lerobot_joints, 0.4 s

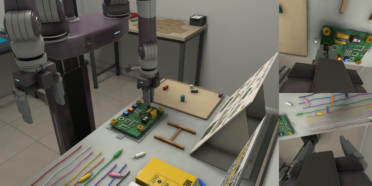R joints 45 16 29 107 0 28 -46, 299 -428 243, 0 1 -100, 0 -100 -1, 94. L joints -32 50 29 97 -3 4 34, 351 10 59, 1 0 -100, -1 -100 0, 16. Torso joints 826. Base. Camera 833 -739 606, -50 71 -50, 82 57 -2
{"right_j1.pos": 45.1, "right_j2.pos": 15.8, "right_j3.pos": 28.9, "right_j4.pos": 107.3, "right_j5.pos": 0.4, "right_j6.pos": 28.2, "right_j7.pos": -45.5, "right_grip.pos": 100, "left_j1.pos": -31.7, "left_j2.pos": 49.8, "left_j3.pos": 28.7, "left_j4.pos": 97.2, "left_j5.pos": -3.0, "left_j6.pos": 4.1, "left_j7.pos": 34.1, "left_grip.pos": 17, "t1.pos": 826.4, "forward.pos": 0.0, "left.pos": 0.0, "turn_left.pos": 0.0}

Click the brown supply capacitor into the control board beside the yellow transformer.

{"right_j1.pos": 45.1, "right_j2.pos": 15.8, "right_j3.pos": 28.9, "right_j4.pos": 107.3, "right_j5.pos": 0.4, "right_j6.pos": 28.2, "right_j7.pos": -45.5, "right_grip.pos": 100, "left_j1.pos": -31.8, "left_j2.pos": 51.5, "left_j3.pos": 28.8, "left_j4.pos": 95.6, "left_j5.pos": -3.4, "left_j6.pos": 3.7, "left_j7.pos": 34.7, "left_grip.pos": 0, "t1.pos": 826.4, "forward.pos": -0.1, "left.pos": 0.0, "turn_left.pos": 0.0}
